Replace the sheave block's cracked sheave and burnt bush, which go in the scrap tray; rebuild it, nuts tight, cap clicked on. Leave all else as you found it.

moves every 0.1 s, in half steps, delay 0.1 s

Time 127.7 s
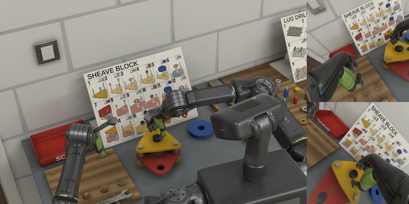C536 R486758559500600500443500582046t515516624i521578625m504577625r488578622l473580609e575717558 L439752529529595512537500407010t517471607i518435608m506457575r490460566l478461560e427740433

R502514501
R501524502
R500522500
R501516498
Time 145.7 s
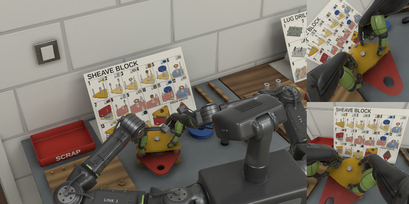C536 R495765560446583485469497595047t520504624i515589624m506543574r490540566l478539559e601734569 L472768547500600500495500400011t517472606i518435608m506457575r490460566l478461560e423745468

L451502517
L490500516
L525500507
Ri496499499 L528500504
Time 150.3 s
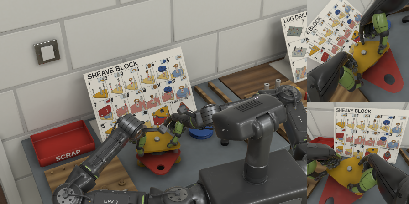C536 R495765559445583485468496595047t522504624i515590624m506543574r490540566l478539559e601734569 L470768546500600500494500400012t517471607i518431609m506457575r490460566l478461560e423744465

L488502529
L529500527
Rt495504501 L549500508
L546500486t502499499
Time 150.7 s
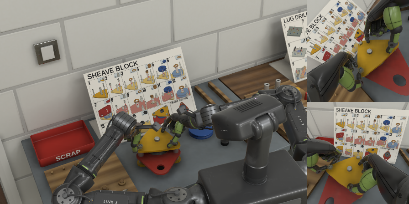C536 R495765560446583485469496595048t521504623i515590624m506543574r490540566l478539559e601734569 L468768550500600499495499400012t514473607i518435608m506457575r490460566l478461560e424745470

Rt495505501 L514500477
Ri497495501 L473500479
L452500500
Rt495504500 L450502522
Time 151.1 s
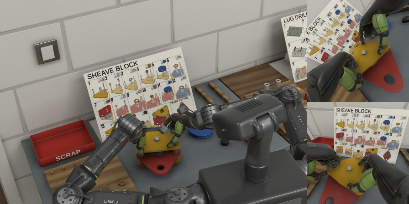C536 R495765560446583485468496595047t522504624i515590624m506543574r490540566l478539559e601734569 L471768546500600500494500400011t518471606i518433608m506457575r490460566l478461560e423745467

Rt496504499i496495500 L488502529
Rt495504500 L527500527
Rt495504500 L547500509
L546500488
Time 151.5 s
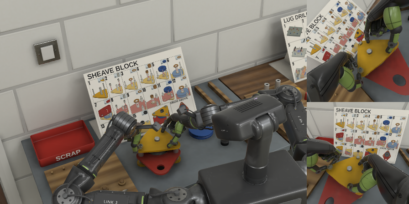C536 R495765560446583486469496595047t522504624i515590624m506543574r490540566l478539559e601734569 L468768550500600500495500400012t514473607i518435608m506457575r490460566l478461560e424745470

Rt495505500 L514502479
L473500481
L451500498
L450500520
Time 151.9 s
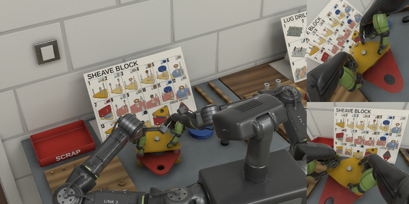C536 R495765560445583486469496595047t522504624i515590624m506543574r490540566l478539559e601734569 L471768547500600500494500400011t518471606i518433608m506457575r490460566l478461560e423745467

Rt496505500i496494500 L488502531e501494518
Rt495506500 L530502529
L549500508
R502538499t496506500 L548500485
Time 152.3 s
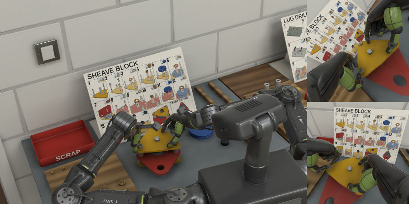C536 R495765560446583486469496595046t522505623i515590624m506543574r490540566l478539559e601734569 L467768550500600500495500400011t515472607i518435608m506457575r490460566l478461560e423744469

Rt495506500 L516500478
L473500481
Rt495505500i496494500 L450502501
L450502520
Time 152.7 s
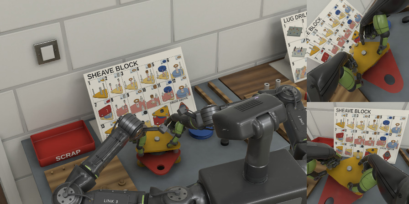C536 R495765560445583486469496595045t523507623i515590624m506543574r490540566l478539559e601734569 L471767547500600500494500400011t518471606i518433608m506457575r490460566l478461560e423744467

Ri496493500 L488502529
Rt496505501 L530500529
L549500508
Rt496506501 L546500486
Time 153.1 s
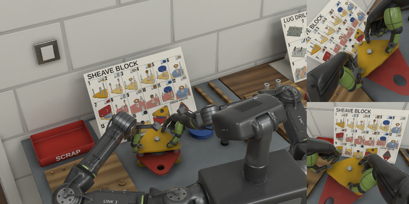C536 R495765560446583486469496595045t522506623i515590624m506543574r490540566l478539559e601734569 L468768550500600500494500400011t517472607i518435608m506457575r490460566l478461560e424745469

L512500478
Rt496505500 L471500480
Ri496493501 L452500500
Rt495504500 L455502518
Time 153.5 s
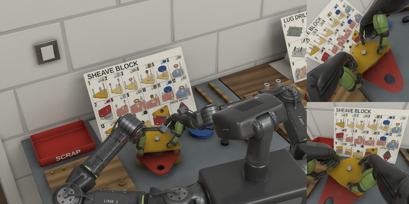C536 R495765560445583485468496595044t523507624i515590624m506543574r490540566l478539559e601734569 L469768546500600500494500400012t518471606i517432609m506457575r490460566l478461560e423745465

Ri496492501 L491502517
L524502509
Rt495503500 L526500504
L511500503
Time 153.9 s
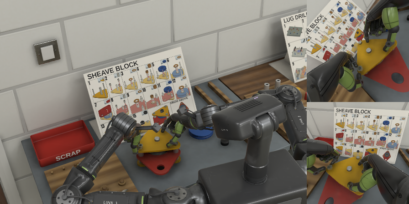C536 R495765560445583486469495595043t523508624i515589624m506543574r490540566l478539559e601734569 L468768548500600500494500400010t518471606i518435608m506457575r490460566l478461560e423745467

hold
Rt495503500
Rt495502500
hold
Ri495493500
hold
L501500504500506500500
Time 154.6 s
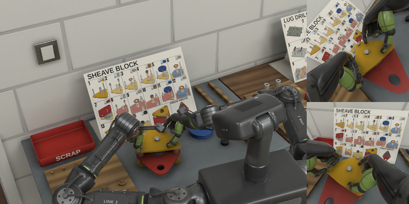C536 R495765560445583487469495595044t523507623i515589624m506543574r490540566l478539559e601734569 L469768548500600500494500400010t518471606i518435608m506457575r490460566l478461560e423745468

L501500504500542500500
Ri496494499 L502500506500574500500
L500500506500556500500
L500498506500522500500
